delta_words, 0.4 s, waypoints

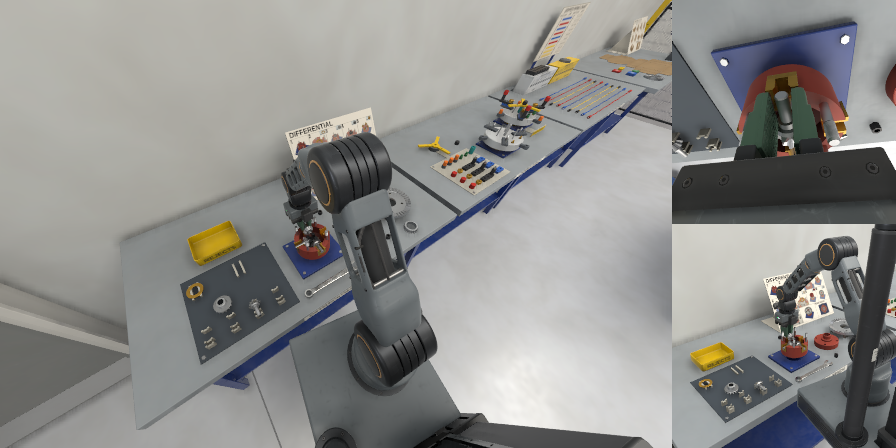R -111 600 497, 0 100 0, 82 0 57, 17. Base. Camera 1564, 0 77 63, 100 0 0

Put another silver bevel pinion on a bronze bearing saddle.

R down 10 tipaway 0 close 17 B500500500
